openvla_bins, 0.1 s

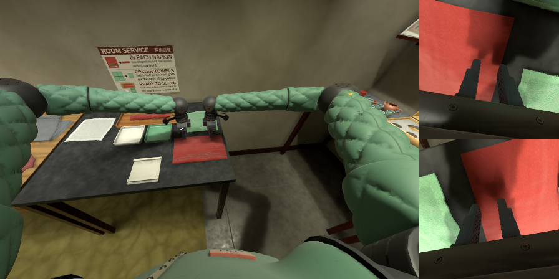R 6 -34 857, -1 69 72, 11 72 -69, 26. L -152 -22 843, -1 69 72, -11 -72 69, 26. Base. Head -7 46. Camera 1434, 1 -69 -72

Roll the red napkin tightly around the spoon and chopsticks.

129 131 132 128 128 128 59 127 131 133 128 128 128 60 128 128 128 128 128
